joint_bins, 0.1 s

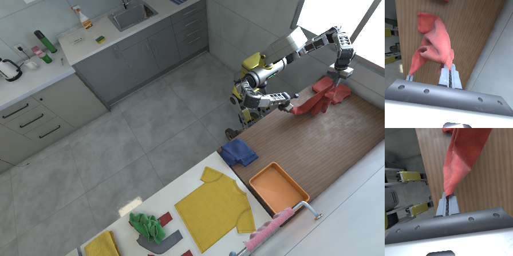R joints 127 31 -124 128 -67 40 -10, 317 -30 131, 0 37 -93, 100 0 0, 3. L joints 140 36 -108 91 118 -94 -39, 449 167 365, 24 0 -97, 97 0 24, 3. Torso joints 331. Base. Camera 706 -923 1345, -49 18 -86, 55 82 -14

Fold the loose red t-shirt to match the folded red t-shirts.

128 130 126 129 126 127 128 12 126 122 122 126 128 136 129 6 128 128 128 128
